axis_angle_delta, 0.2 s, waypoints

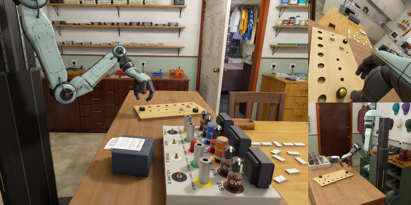R 394 344 99, 6 -1 -100, 99 -9 6, 44, tips 19 24 148, 31 87 150, 8 87 150, -14 49 80. Base. Camera 863 -609 388, -38 88 -29, 92 40 1

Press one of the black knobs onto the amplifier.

position: -1.5 1.7 -1.8; rotation: 0.32 0.75 0.58 0.9; gripper: 4.4; thumb: 0.0 0.0 0.0; index: -0.1 -0.1 0.0; middle: 0.0 -0.1 0.0; ring: 0.0 0.0 0.0
base: 0.0 0.0 0.0
